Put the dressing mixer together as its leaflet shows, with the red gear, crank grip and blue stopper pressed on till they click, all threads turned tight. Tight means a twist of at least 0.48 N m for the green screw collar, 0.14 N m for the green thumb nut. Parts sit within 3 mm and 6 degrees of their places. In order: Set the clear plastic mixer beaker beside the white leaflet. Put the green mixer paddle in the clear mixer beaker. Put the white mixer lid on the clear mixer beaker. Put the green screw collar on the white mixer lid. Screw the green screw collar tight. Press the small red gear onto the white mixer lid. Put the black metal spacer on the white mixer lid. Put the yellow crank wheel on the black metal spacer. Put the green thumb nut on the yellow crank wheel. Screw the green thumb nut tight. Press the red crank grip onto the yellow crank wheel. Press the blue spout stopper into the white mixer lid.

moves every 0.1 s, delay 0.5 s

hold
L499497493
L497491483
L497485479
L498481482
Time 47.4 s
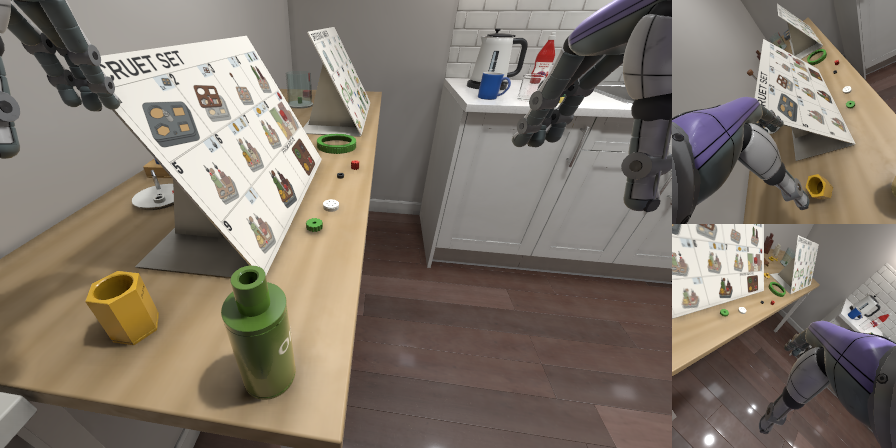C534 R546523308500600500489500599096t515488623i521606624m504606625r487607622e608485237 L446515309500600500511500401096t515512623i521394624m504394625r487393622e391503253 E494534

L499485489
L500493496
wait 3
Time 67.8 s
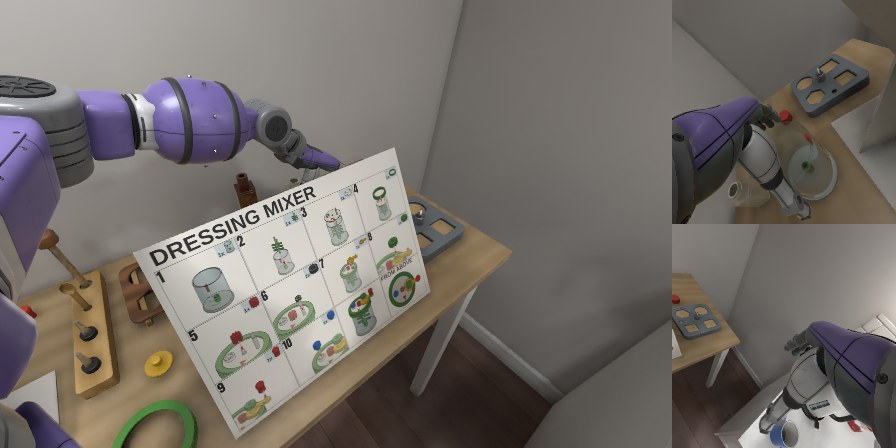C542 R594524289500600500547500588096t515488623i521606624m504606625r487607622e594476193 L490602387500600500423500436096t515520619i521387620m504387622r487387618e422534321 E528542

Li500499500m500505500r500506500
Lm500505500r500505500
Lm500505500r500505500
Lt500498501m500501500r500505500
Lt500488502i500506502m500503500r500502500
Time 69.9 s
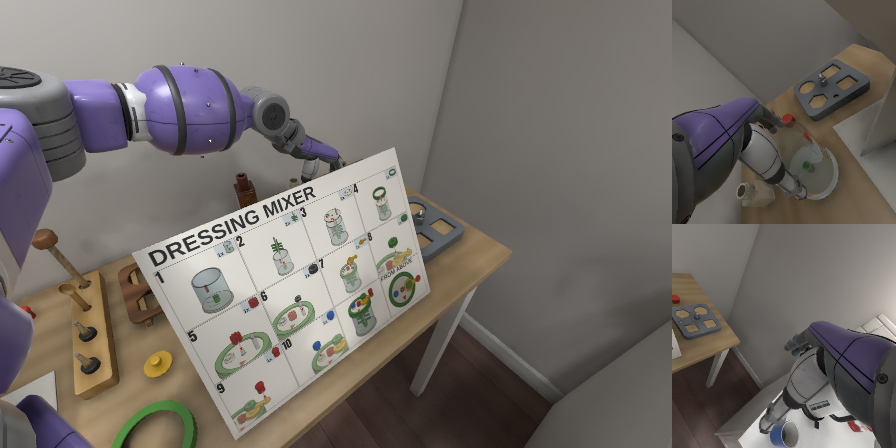C542 R593524289500600500547500588096t515488623i521606624m504606625r487607622e594476192 L490595386500600500423500436092t516504625i521396625m504398625r487404622e421532320 E528542

L502438495500495500500
L503439488500489500500t499476502r501501500
L505448474500486500500
L508456462500484500500
L511467451500484500500e490482488
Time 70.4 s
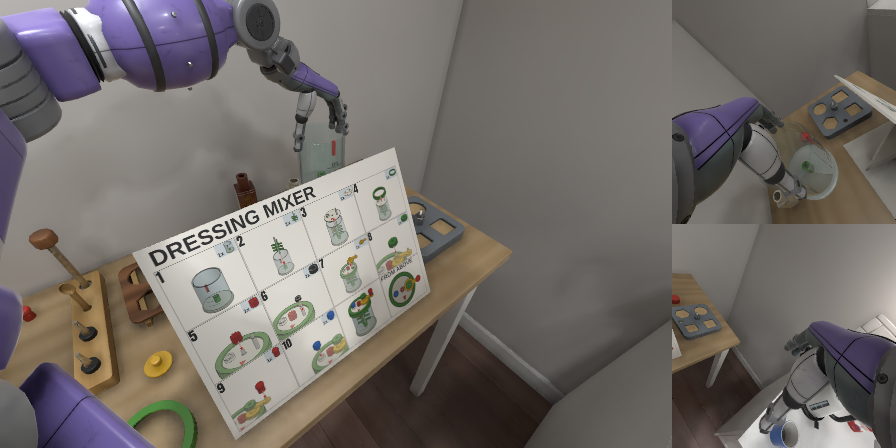C542 R593524289500600500547500588096t515488623i521606624m504606625r487607622e594476192 L490563386500600500423500436092t515504625i521396625m504398625r487403622e420521319 E528542

L512476445500484500500e491482488
L512483445500484500500e495483491
L511488452500486500500e501485493
L509492462499490500500e504487496
L506495475499493500500
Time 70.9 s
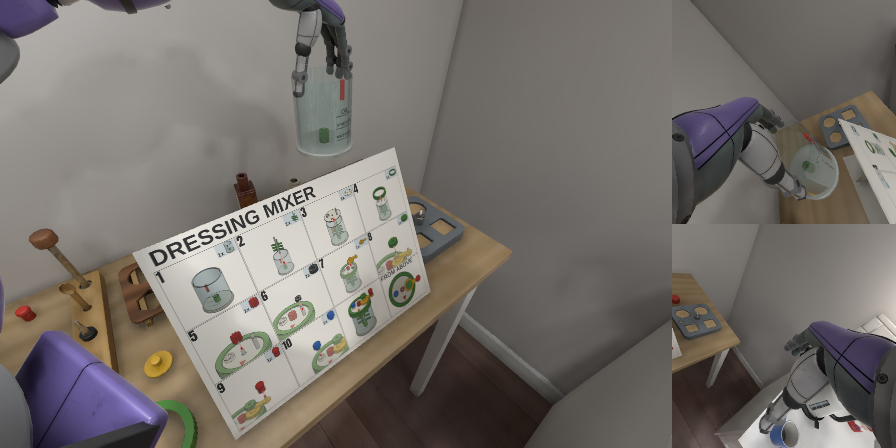C542 R593524289500600500547500588096t515488623i521606624m504606625r487607622e594476193 L493536374500600500439500421092t515504625i521396625m504398625r488403621e419510316 E528542

L503497487
hold
hold
hold
hold
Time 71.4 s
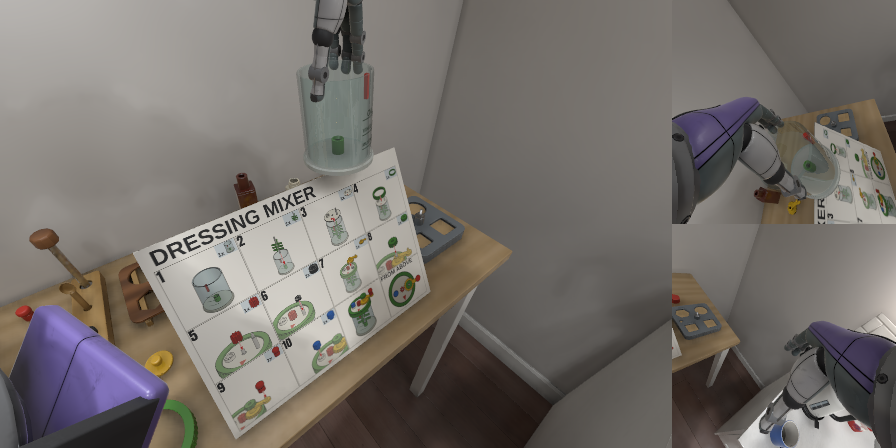C542 R594524289500600500547500588096t515488623i521606624m504606625r487607622e594476193 L499529349500600501460501409092t515504625i521396625m504398626r488403621e417501311 E528542

B497501500
B492502499
B487503498
B482505496
B477506496
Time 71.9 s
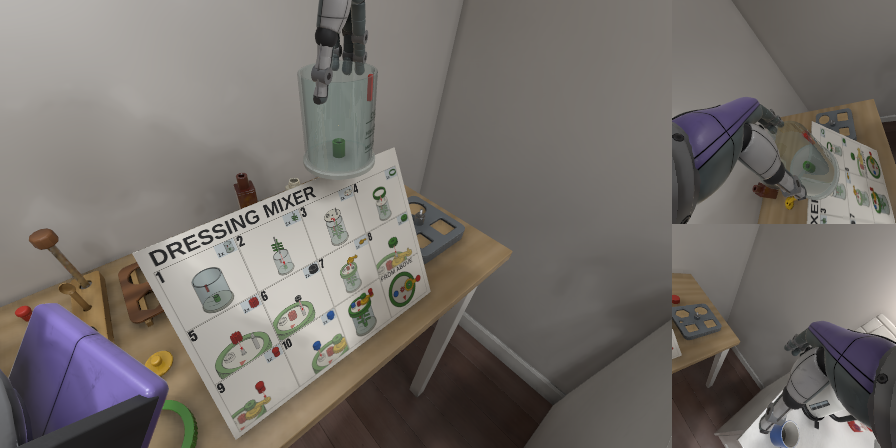C542 R593524289500600500547500588096t515488623i521606624m504606625r487607622e594476193 L499528347500600501461501408092t515504625i521396625m504398626r488403621e418500311 E528542

B472507495
B468509494
B463510493
L499498499 B457512493
B453513492
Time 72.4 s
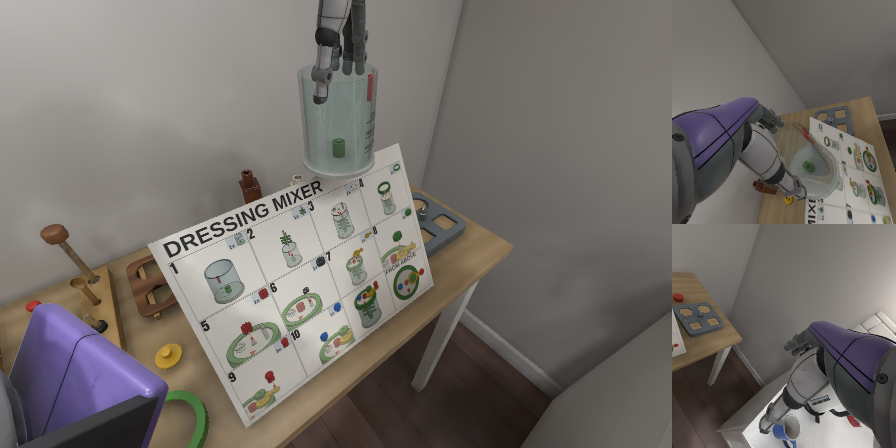C542 R593524289500600500547500588096t515488623i521606624m504606625r487607622e595476194 L499528347500600500461501408092t515504625i521396625m504398626r488403621e418500311 E528542

L499498498t500477502i498512503r500502501 B449514491
B447514491
Lr501503501 B444515490
Li498513503r501505501 B439517489
B436517489
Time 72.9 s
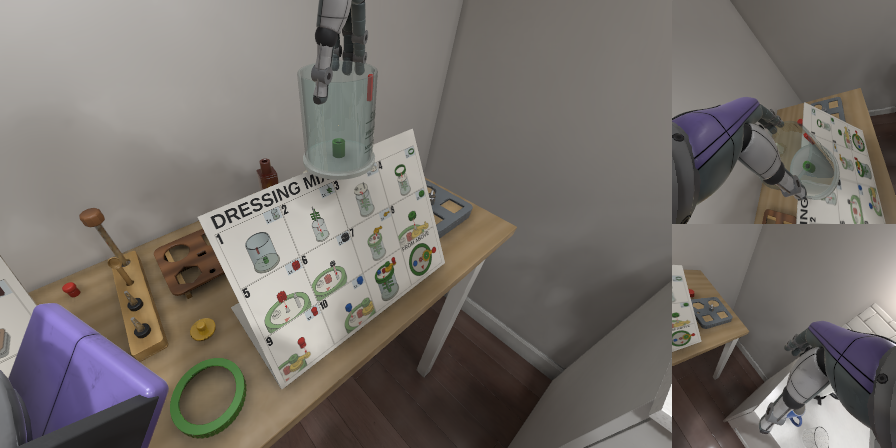C542 R593524289500600500547500589096t515488623i521606624m504606625r487607622e596476195 L499528347500600500461500408092t515504625i521396625m504398626r488403621e419500312 E528542

B435518489
B432519488
B431519487
B428520487
B428520487
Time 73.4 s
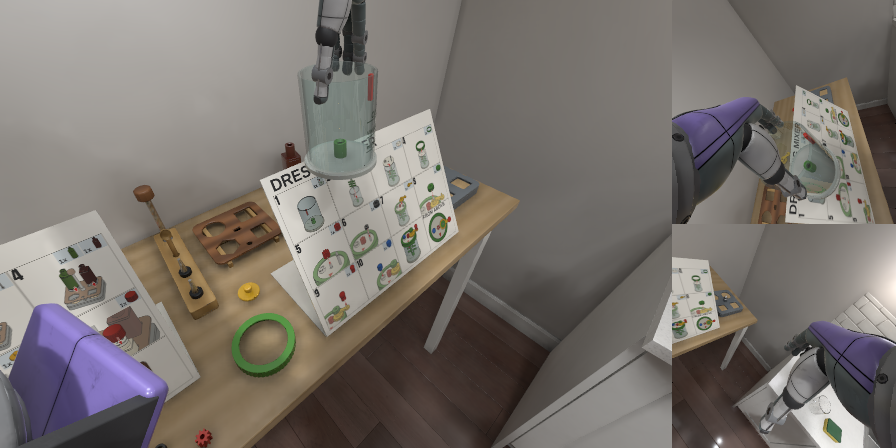C542 R593524289500600500547500589096t515488623i521606624m504606625r487607622e596476195 L499528347500600500461500408092t515504625i521396625m504398626r488403622e419500313 E528542

B427520487
B427519487
B428519488
B428520488
B429520487
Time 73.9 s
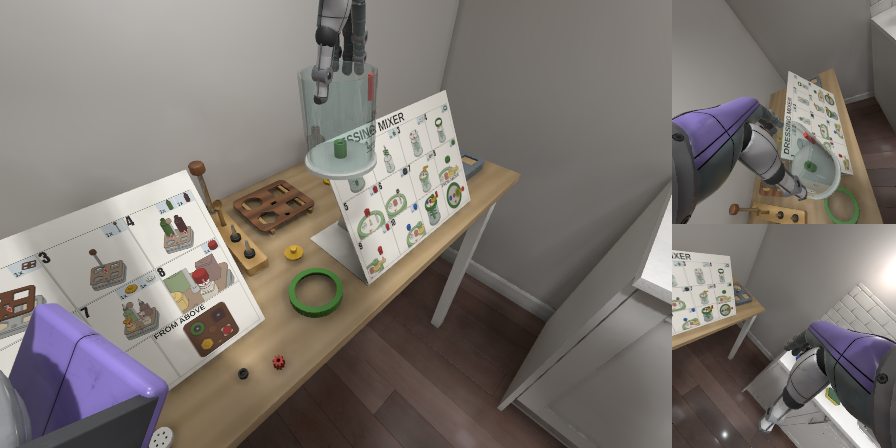C542 R593524289500600500547500588096t515488623i521606624m504606625r487607622e597476196 L499528347500600500461500408092t515504625i520396625m504399626r488404622e420500313 E528542

B429520487
B432519488
B433518488
B435517488
Lt498477502i499512503r501503500 B438517489
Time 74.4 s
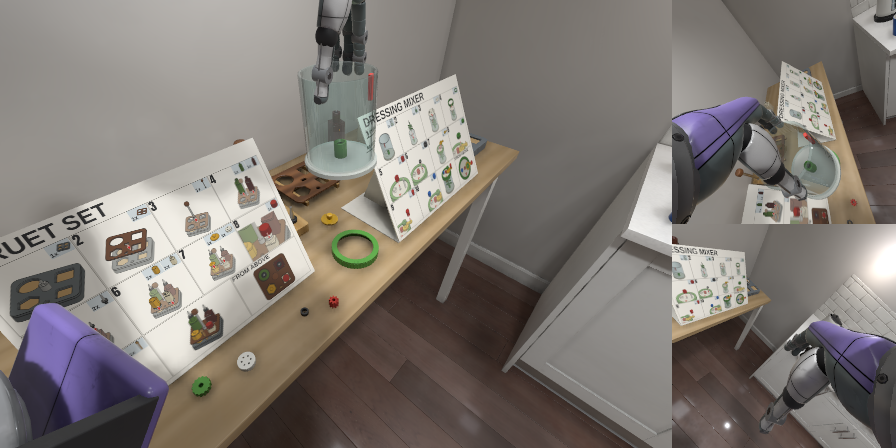C542 R593524289500600500547500588096t515488623i521606624m504606625r487607622e597476196 L499528347500600500461501408092t515504625i520396625m504399626r488404622e420500313 E528542

B441516490
B444515490
B448514491
B452513492
B456512493
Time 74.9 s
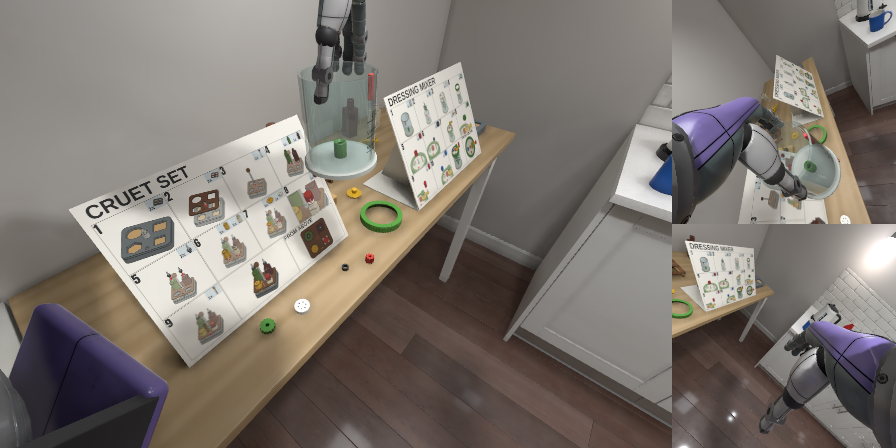C542 R594524289500600500547500588096t515488623i521606624m504606625r487607622e597476196 L499528347500600501461501408092t515504625i521396625m504399626r488404622e420500313 E528542

B460511493
B466509493
B470508494
B475507496
B480505497
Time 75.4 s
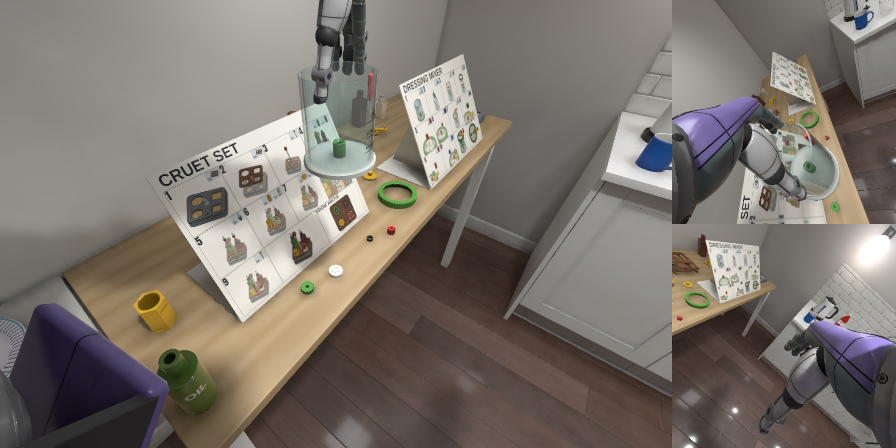C541 R594524289500600500547500588096t515488623i521606624m504606625r487607622e596476195 L499528347500600501461501408092t515504625i521396625m504399626r488403622e419500313 E528542

B485504497
B491503498
B495502499
B497504496
B495511488
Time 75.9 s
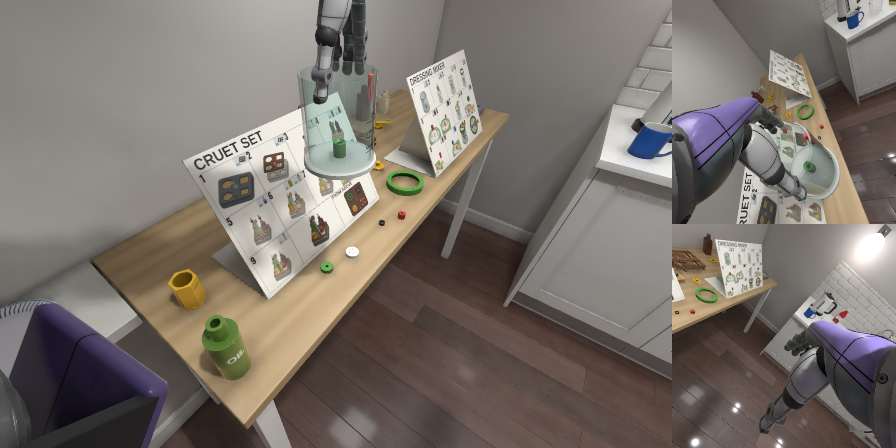C542 R593524289500600500547500588096t515488623i521606624m504606625r487607622e595476194 L499528347500600501461501408092t515504625i521396625m504399626r488403622e418500312 E528542

B492520480
B490524476
B490524476
B492518481
B496509491
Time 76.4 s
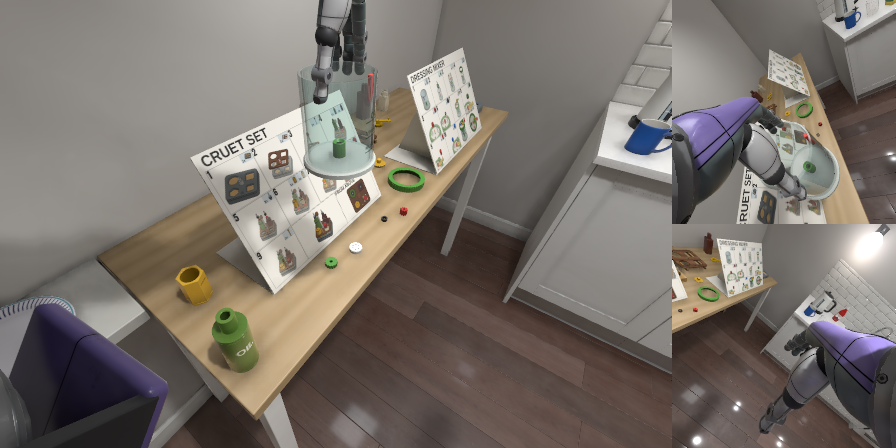C542 R593524289500600500547500588096t515488623i521606624m504606625r487607622e594476193 L499528347500600500461501408092t515504625i521396625m504399626r488403622e417500310 E528542

hold
B500500500
B499501498
B499503497
B498504496
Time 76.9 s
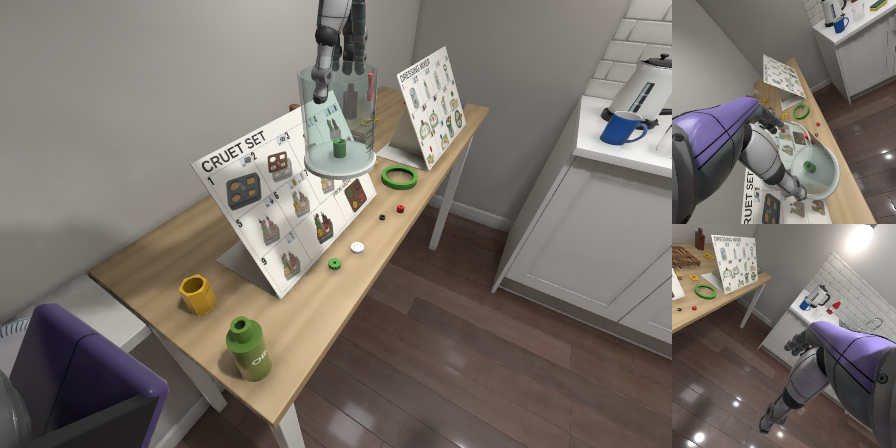C542 R594524289501600500547499588096t515488623i521606624m504606625r487607622e596476193 L499528347501600500461501408092t515504625i521396625m504399626r488403622e419500311 E528542

B498505495
B497505494
B497506494
B497507493
B497507493
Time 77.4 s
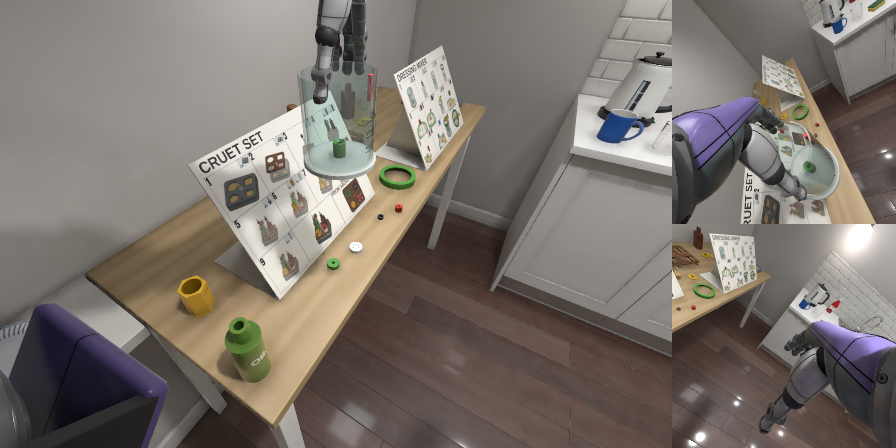C542 R593524289500600500547500588096t515488623i521606624m504606625r487607622e595476193 L499528347500600501461501408092t515504625i521396625m504399626r488403622e418500311 E528542

Lt500478502i499512503m501512500r500504500 B497508492
B496509491
B496509490
Li499511503r500501500 B496509490
B496509491
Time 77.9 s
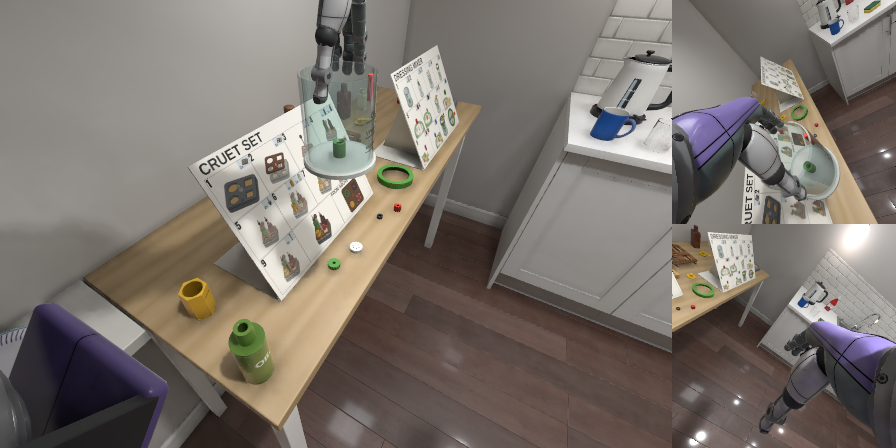C542 R593524289500600500547500588096t515488623i521606624m504606625r487607622e595476193 L499528347500600501461501408092t515504625i521396625m504399626r488403622e418500311 E528542

B496510490
B496510490
B495510489
B495510490
B496510490
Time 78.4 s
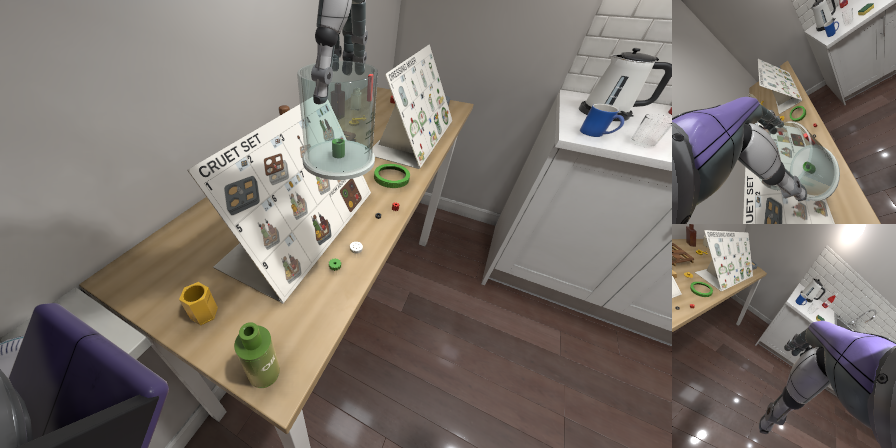C542 R593524289500600500547500588096t515488623i521606624m504606625r487607622e595476193 L499528347500600501461501408092t515504625i521395625m504399626r487404622e418500311 E528542

B496510490
B496510490
B496509490
B496509491
B496508492
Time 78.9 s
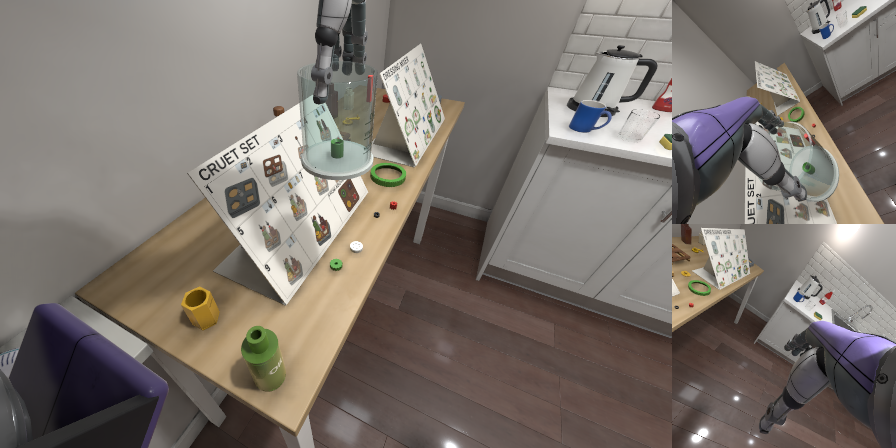C542 R593524289500600500547500588096t515488623i521606624m504606625r487607622e595476193 L499528347500600500461501408093t515505625i521395625m504399626r487404622e418500311 E528542

B496508492
B497507492
B497507493
B497506494
B498506494
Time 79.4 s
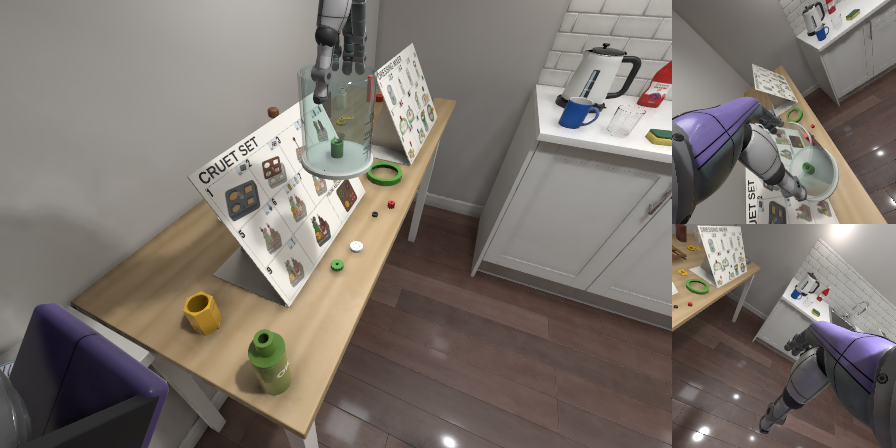C542 R593524289500600500547500588096t515488623i521606624m504606625r487607622e595476193 L499528347500600500461501408093t515505625i521395625m504399626r487404622e418500311 E528542

B498505495
B498504496
hold
B499502498
Li498512503r501501501
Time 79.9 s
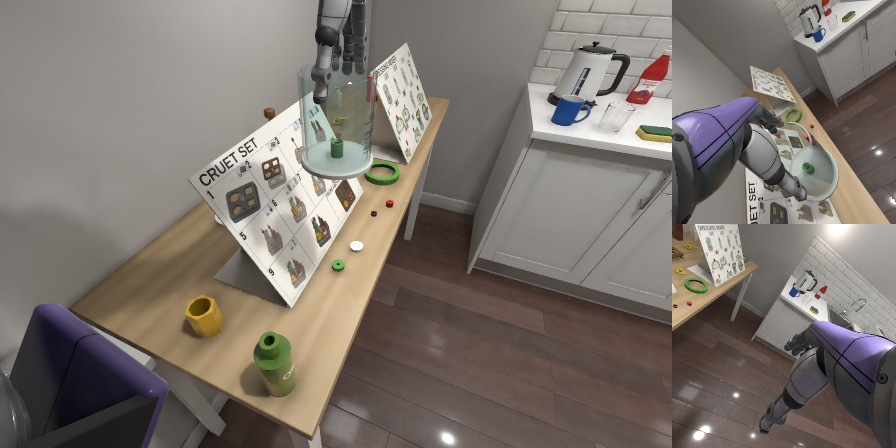C542 R593524289500600500547500588096t515488623i521606624m504606625r487607622e595476193 L499528347500600500461501408093t515505625i521395625m504399626r487404622e418500311 E528542

hold
Li498511503m501512501r502503501
hold
hold
hold
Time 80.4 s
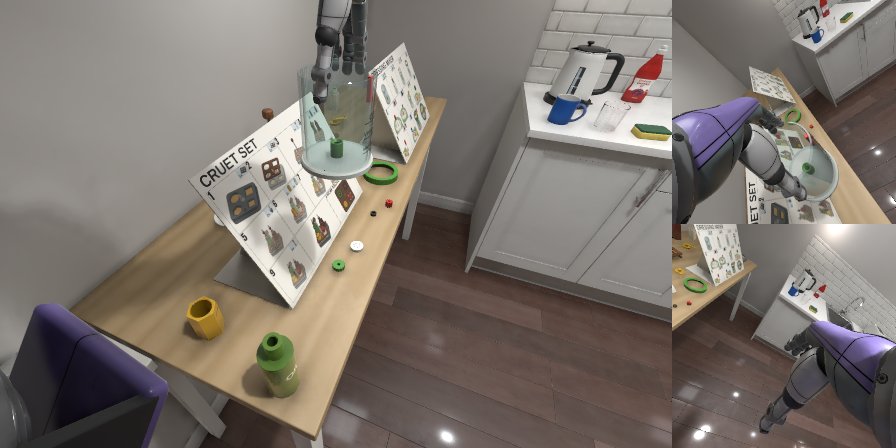C542 R593524289500600500547500588096t515488623i521606624m504606625r487607622e594476193 L499528347500600500461501408093t515505625i521395625m504399626r487404622e418500311 E528542

hold
hold
hold
hold
hold
hold
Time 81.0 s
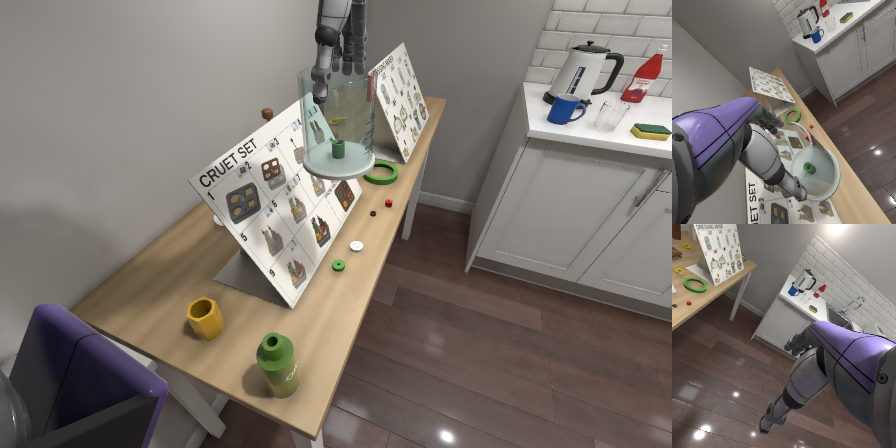C542 R593524289500600500547500588096t515488623i521606624m504606625r487607622e594476193 L499528347500600500461501408092t515505625i521396625m504399626r488404623e418500311 E528542

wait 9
Lm501511500r500502500
L500503498500498500500
L499513495500492500500
L498525491500486500500
L497536487500480500500
L496542484500476500500
L496546483500474500500e515499508
L497545483500474500500e520497509
L497545484500474500500
L497545485500474500500
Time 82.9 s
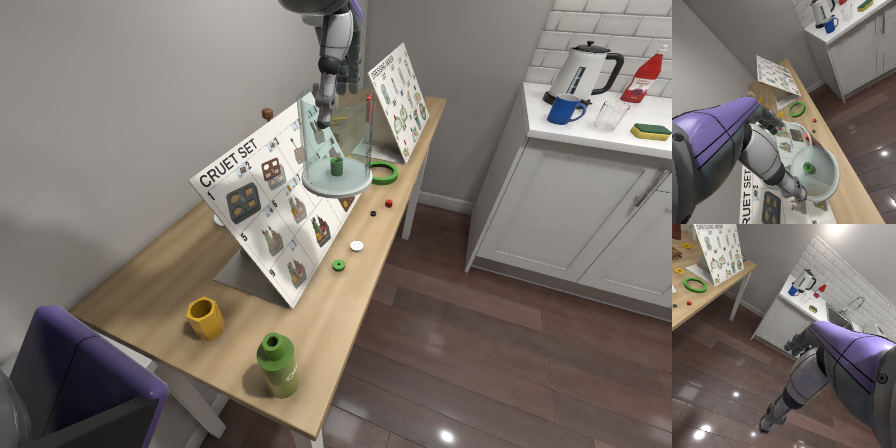C542 R593524289500600500547500588096t515488623i521606624m504606625r487607622e594476193 L499536344501600501475501403093t515505625i521396625m504399626r488404623e418501311 E528542

L497543487499477500500
L498541490499483500500
L499537494500492500500e515514510
L499536496500497500500e511514508
L500534498e509514507
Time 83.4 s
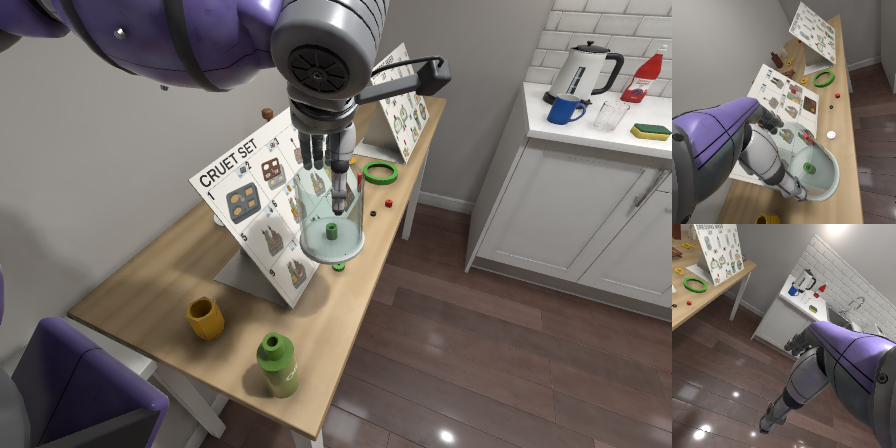C542 R593524289500600500547500588096t515488623i521606624m504606625r487607622e594476193 L497560336500600501522501402093t515505625i521396625m504399626r488404623e426502316 E528542

L500533500e509515506
L500534500e509517506
L500532500e508517506
L500527500e506515505
L500519500e505511503
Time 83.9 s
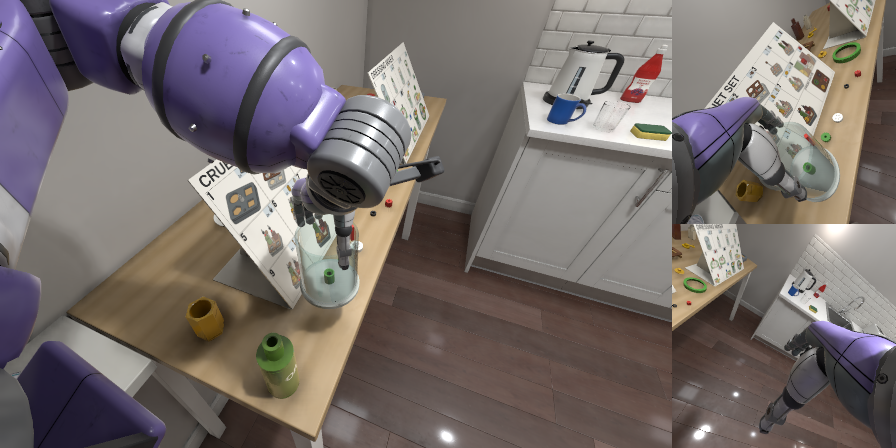C542 R593524289500600500547500588096t515488623i521606624m504606625r487607622e594476193 L496582332500600500542500409093t515505625i521396625m504399626r488404623e437509323 E528542

L500509500
hold
hold
hold
hold
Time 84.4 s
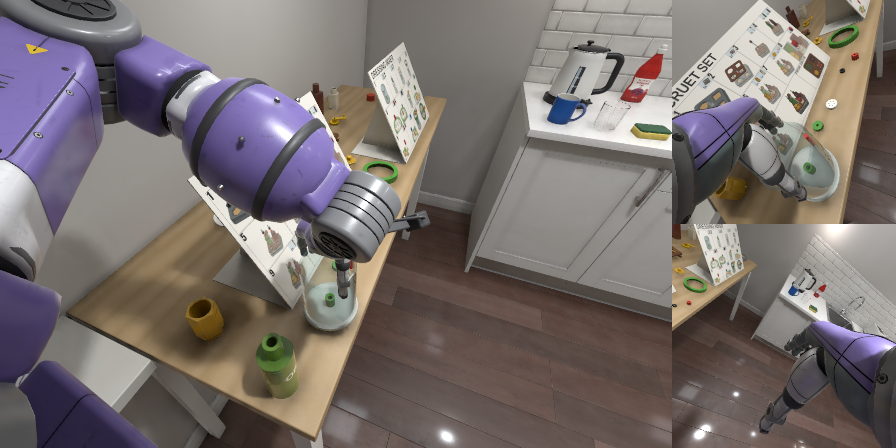C542 R593524289500600500547500588096t515488623i521606624m504606625r487607622e594476192 L496598332500600500542500409092t515505625i521396625m504399626r488404623e441517326 E528542

hold
L500500500
L500502500
L500504500
L500504499
L500504499
L500504500
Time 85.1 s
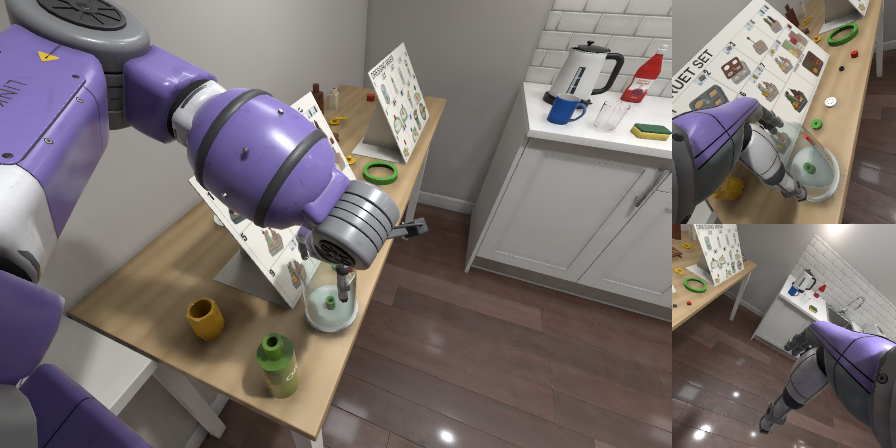C542 R593524289500600500547500588096t515488623i521606624m504606625r487607622e594476193 L496600332500600500542500409093t515505625i521396625m504399626r488404623e442519326 E528542

L500505500
L499499500
hold
L499499500
hold
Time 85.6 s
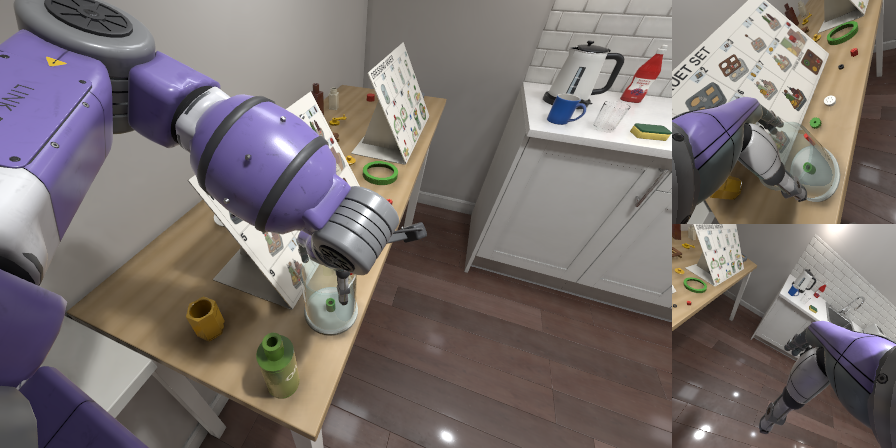C542 R593524289500600500547500588096t515488623i521606624m504606625r487607622e594476193 L496602332500600500542500409093t515505625i521396625m504399626r488404623e442520327 E528542

hold
hold
L500500500t500488502i499505501m500505500
Lt500499500i500499500m500500501r500500501
Lt500501500m500499500r500499500
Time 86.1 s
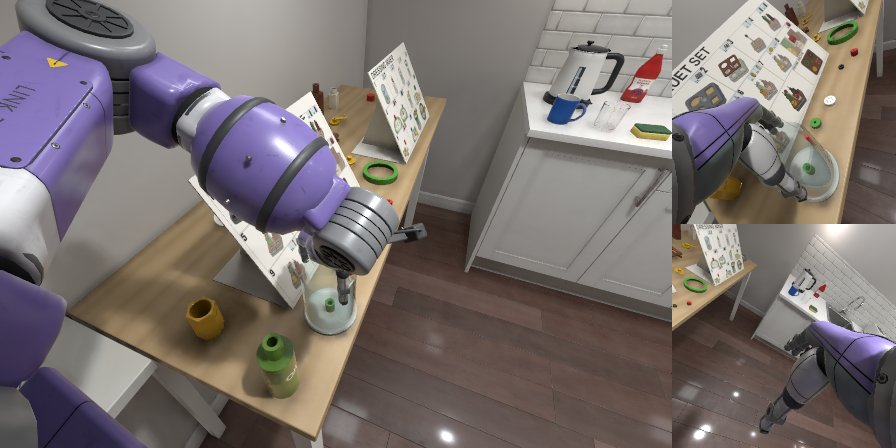C542 R593524289500600500547500588096t515488623i521606624m504606625r487607622e594476192 L496602332500600500542500409093t515505625i521396625m504400626r488404623e442520327 E528542

Lt500501500i500499500m500498500r500498500
Lt500501500i500498499m500498500r500497500
Lt500501500i500497499m500497500r500496500
Lt500510496i500491495m500491496r500487497
Lt500517491i500489493m500487493r500487495
Li500493495r500488495
Lt500506496i500497497r500492495
Lt501499500r500495497
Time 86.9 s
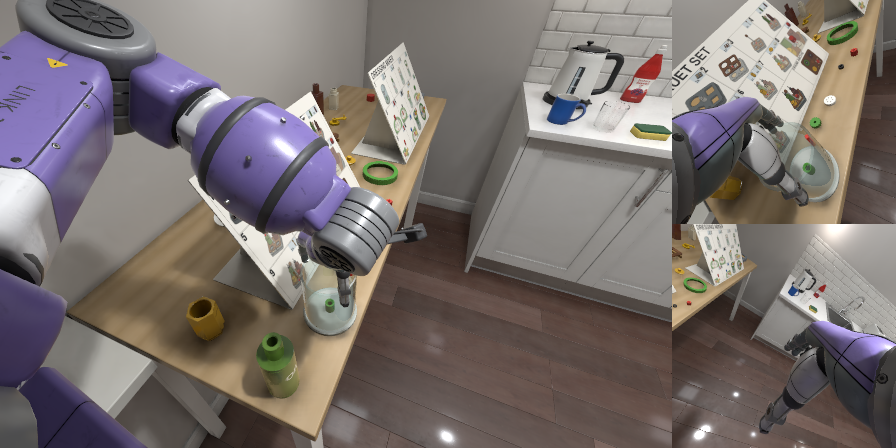C542 R593524289500600500547500588096t515488623i521606624m504606625r487607622e594476193 L496602332500600500542500409096t515509624i521394624m504398626r488402623e442520327 E528542

Lt500497502
hold
hold
L500494500
L500484500
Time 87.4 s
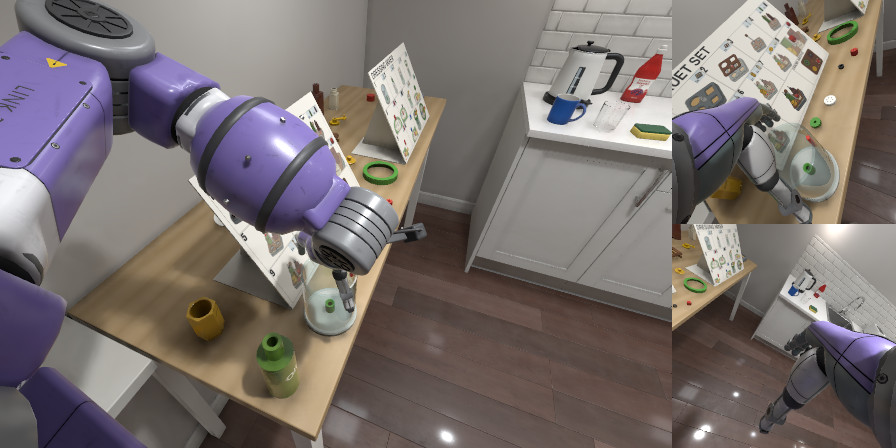C542 R593524289500600500547500588096t515488623i521606624m504606625r487607622e594476193 L496602332500600500542500409096t515526616i521384618m504384620r487386617e442520327 E528542

L500475500
L500472500
L500471500e493483495
L500471500e493482494
L499467501500503500500e488482492
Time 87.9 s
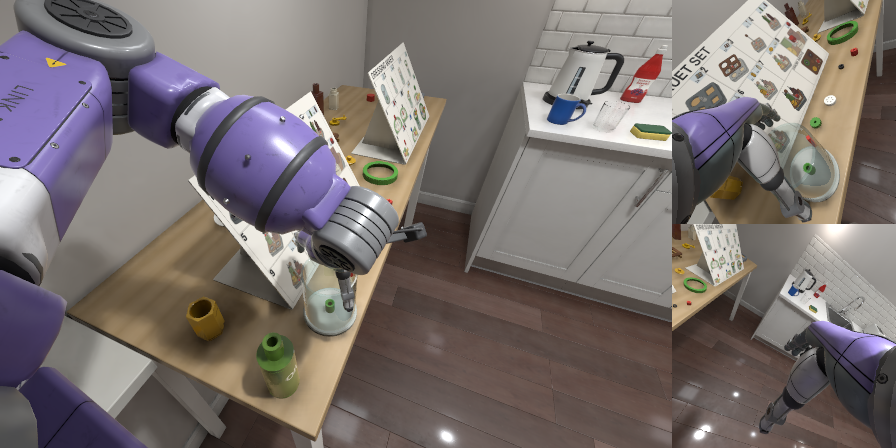C542 R593524289500600500547500588096t515488623i521606624m504606625r487607622e594476193 L496601332500600500542500409096t515522618i521384618m504384620r487384616e442520327 E528542

L497460504500507500500e481483489
L493454509500511501500e471484486
L488449517500513501500e464485481
L482451526499514500500
L476456534500514500500
